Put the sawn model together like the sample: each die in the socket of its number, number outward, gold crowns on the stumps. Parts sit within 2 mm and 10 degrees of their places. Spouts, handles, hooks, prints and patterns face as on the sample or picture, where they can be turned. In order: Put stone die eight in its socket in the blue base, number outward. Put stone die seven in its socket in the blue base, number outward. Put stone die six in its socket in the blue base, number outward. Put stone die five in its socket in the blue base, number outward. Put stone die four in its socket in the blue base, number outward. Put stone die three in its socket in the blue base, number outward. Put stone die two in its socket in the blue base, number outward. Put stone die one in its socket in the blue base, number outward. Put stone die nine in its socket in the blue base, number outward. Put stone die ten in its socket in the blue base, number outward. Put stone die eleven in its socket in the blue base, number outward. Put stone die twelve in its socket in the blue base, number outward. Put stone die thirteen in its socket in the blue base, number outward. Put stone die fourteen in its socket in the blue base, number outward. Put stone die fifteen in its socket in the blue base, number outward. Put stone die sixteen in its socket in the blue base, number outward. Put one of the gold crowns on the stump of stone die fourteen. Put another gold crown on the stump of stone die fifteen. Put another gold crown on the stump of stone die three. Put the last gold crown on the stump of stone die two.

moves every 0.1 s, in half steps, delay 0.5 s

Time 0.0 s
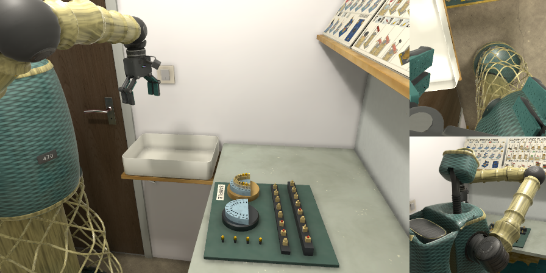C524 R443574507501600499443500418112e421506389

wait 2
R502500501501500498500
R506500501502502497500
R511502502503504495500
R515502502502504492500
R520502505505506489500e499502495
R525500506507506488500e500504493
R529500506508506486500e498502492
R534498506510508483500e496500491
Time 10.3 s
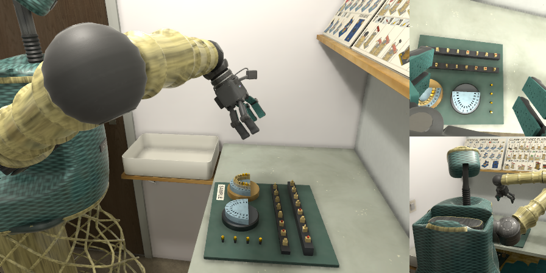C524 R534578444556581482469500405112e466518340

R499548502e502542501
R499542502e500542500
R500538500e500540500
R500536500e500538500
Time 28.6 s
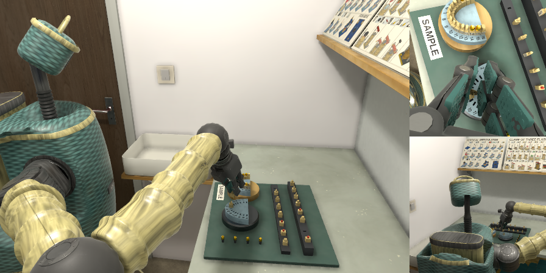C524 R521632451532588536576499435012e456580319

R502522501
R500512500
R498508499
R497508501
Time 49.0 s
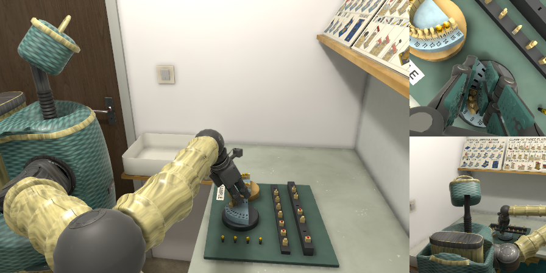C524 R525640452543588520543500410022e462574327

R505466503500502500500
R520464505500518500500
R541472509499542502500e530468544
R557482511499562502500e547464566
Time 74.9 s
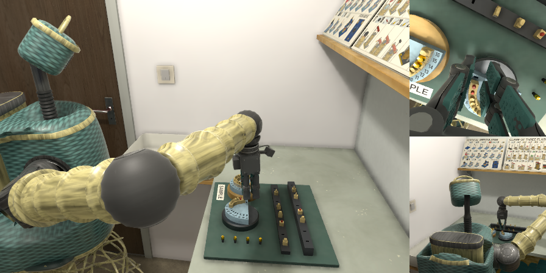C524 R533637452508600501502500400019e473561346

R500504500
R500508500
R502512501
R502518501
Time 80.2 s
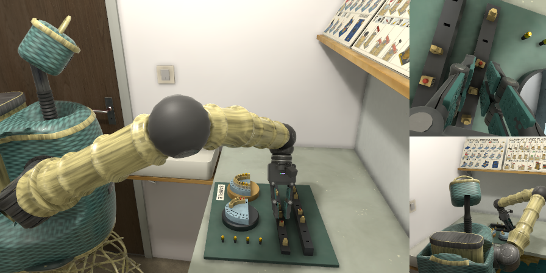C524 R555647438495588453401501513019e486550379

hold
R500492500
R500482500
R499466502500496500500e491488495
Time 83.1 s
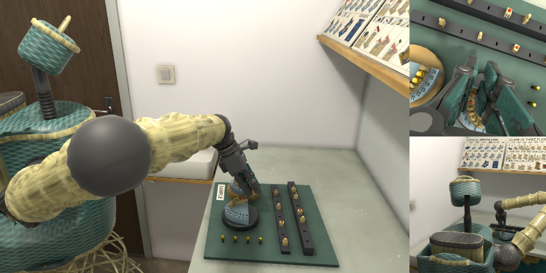C524 R534634451548588497492501400012e464548346

R500506500
hold
hold
R500514500e507512500
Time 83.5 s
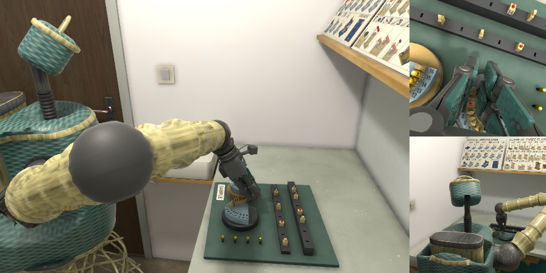C524 R534637451548588498492502400012e465549345

R500526500
R500524500
R500516500
R500508500
R500504500
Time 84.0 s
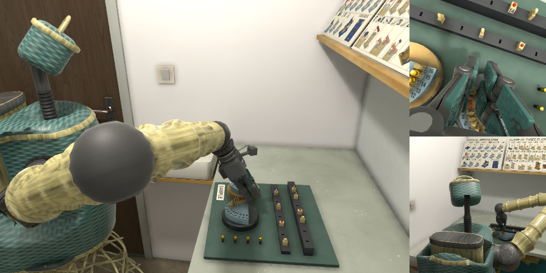C524 R534638451548587498492502400012e465550345

R500502500
hold
hold
R500502500500500500510
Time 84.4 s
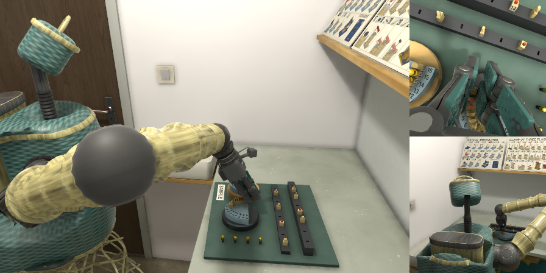C524 R534639451549587498492502400012e466551345

R500502500500500500507
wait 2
R499494502
R499486502
R502474501
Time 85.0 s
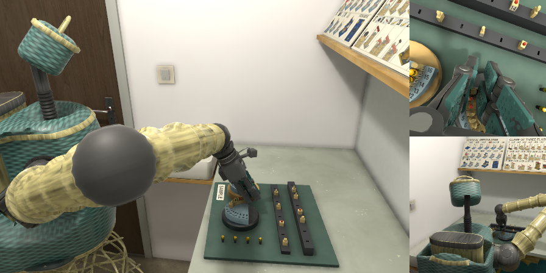C524 R534640451548588498492502400019e466551345

R505464503500502500500e493488500
R521464508498514499500e507482523
R549472516498534499500e529476560
R567484524499554502500e545472588
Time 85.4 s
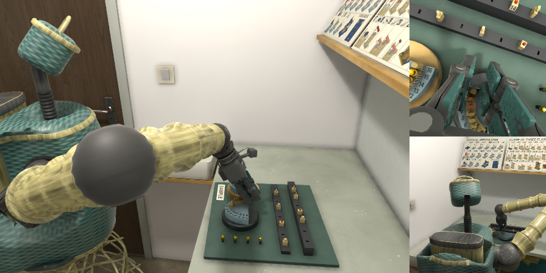C524 R534639451548588498492502400019e465550345

R567494524499566502500e552476604
R559498519497572501500e550482606
R552498515498576499500e549490605
R551500517498578499500e545496602
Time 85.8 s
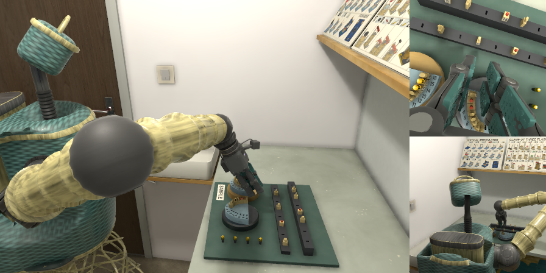C524 R539631452548587492480502402019e467546351

R550502518500578500500e545506600
R550500521500578500500e542516596
R550500521500576500500e542524593
R554506523499570502500e542534589
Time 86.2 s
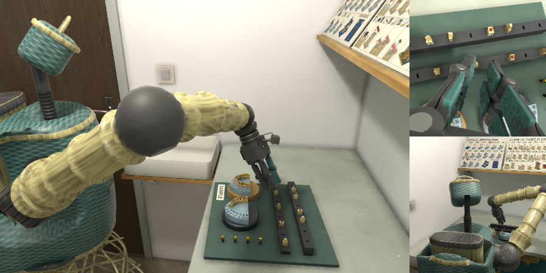C524 R552630456536588469434501425019e478543373

R557514525498562499500e542544584
R549532523498548499500e537548567
R529550513498526499500e528544538
R513550506501510498500
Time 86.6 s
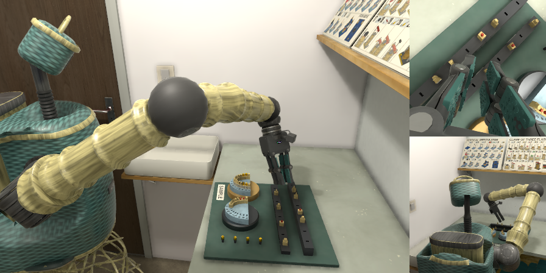C524 R563631461513588455403501475019e487546394

R502538501501502498500
R500520500
R499508502
hold
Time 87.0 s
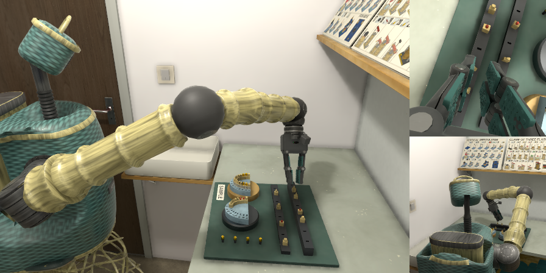C524 R573637465495588453401500511019e495556408

hold
hold
R500502500500500500481
hold
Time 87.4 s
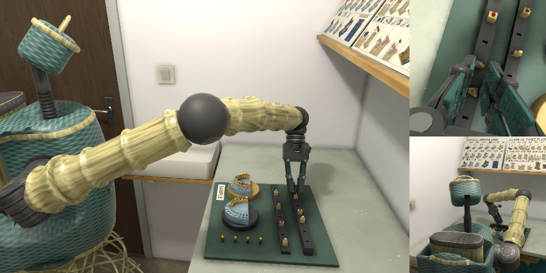C524 R574643465495588453401501512019e497558409

hold
hold
hold
R500492500
R498480499
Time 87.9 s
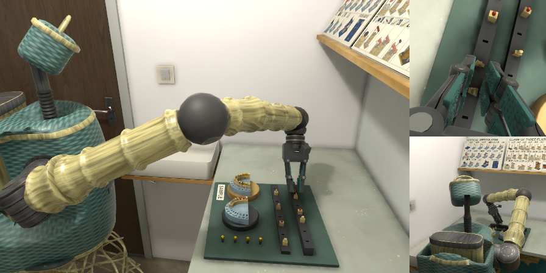C524 R574643465495588453401501512012e497558408

R496460500e491484495
R487446494e485474486
R454442479500496500500e469454458
R418446462500492500500e455440428
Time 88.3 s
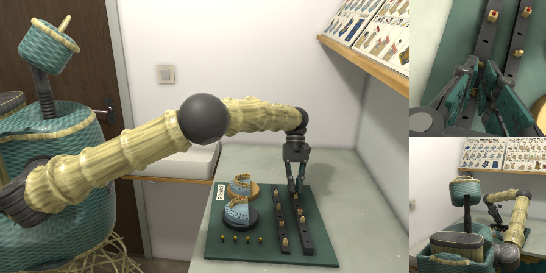C524 R574643465495588453401501512011e497558408

R394462452500488500500e448442412
R385486446501486503500e447452407
R383500445501486503500e447462407
R383500445499486502500e446468411
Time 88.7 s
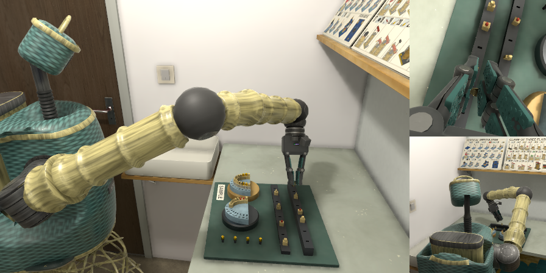C524 R569633463496588453401501510011e493551404

R384498448499486502500e447472418
R389500451501488503500e448478424
R408510458501494503500e459488440
R431520467500496504500e474498458
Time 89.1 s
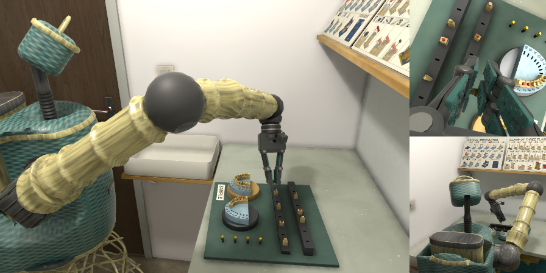C524 R546628453502588453400502500011e481540384

R461524483e492506479
R483524494499500502500e503508495
R496516500
hold
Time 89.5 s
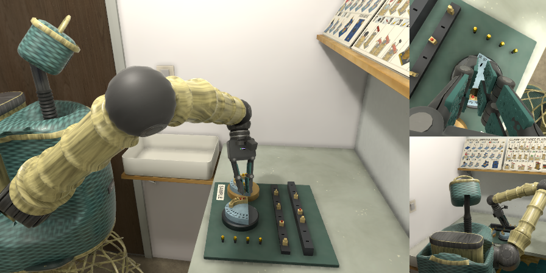C524 R523629442506588454400502491011e470535368

hold
R500512500499498502500
R500524500
R501522503497498501500
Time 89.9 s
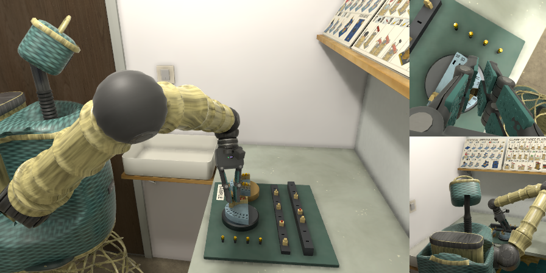C524 R517633440505588453400500490011e469536366

R501512503
R499506502
R500506500
R500506500e505508496
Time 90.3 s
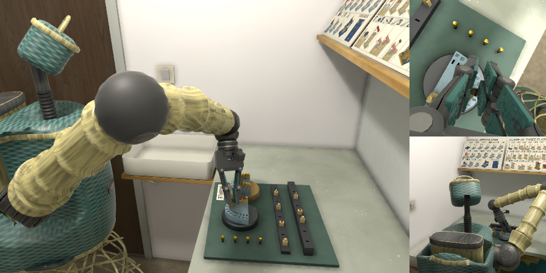C524 R517636440505588453401500489011e470537366

hold
hold
hold
R500512500
